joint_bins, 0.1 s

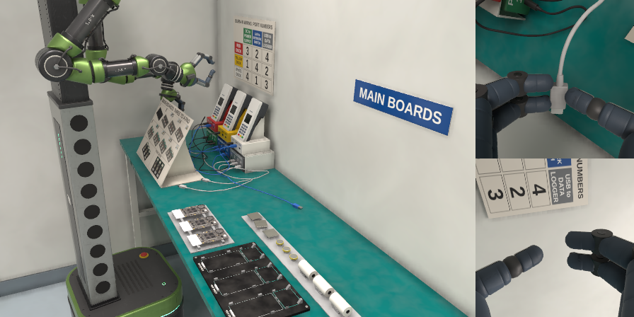R joints 1 -51 142 -2 -30 2, 388 -231 1263, 98 -4 20, -20 1 98, 21, tips 0 -20 129, 12 18 131, -12 19 131. L joints 2 -10 101 6 -108 10, 421 228 946, 39 4 -92, -90 -21 -39, 11, tips 0 18 128, 12 -10 130, -12 -10 130. Torso joints 842. Base. Camera -409 -1707 1557, 48 79 -38, 85 -52 0

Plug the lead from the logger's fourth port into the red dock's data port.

128 128 128 128 128 128 42 128 128 128 128 128 128 128 128 128 120 132 125 114 127 106 0 128 128 128 128 128 128 128 128 128 128 128 128 128
